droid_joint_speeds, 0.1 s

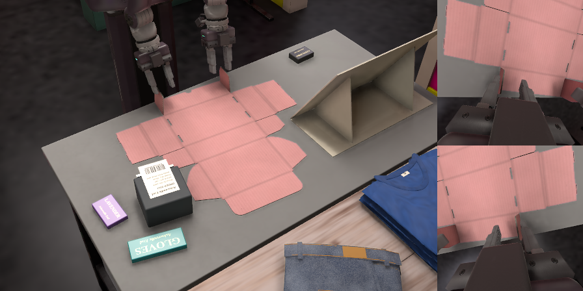R joints -21 31 50 115 2 -36 19, 326 -92 90, 33 10 -94, 2 -99 -11, 44. L joints -19 30 50 116 2 -36 19, 322 104 92, 32 -9 -94, 1 -100 10, 44. Torso joints 799. Base. Camera 1474 -463 1029, -64 31 -71, 45 90 -1

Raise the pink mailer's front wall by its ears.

[-0.10, -0.05, 0.16, 0.11, 0.51, -0.47, -0.36, 0.53, -0.06, -0.03, 0.20, 0.09, 0.41, -0.55, -0.30, 0.54, 0.001, 0.000, 0.000, 0.00]
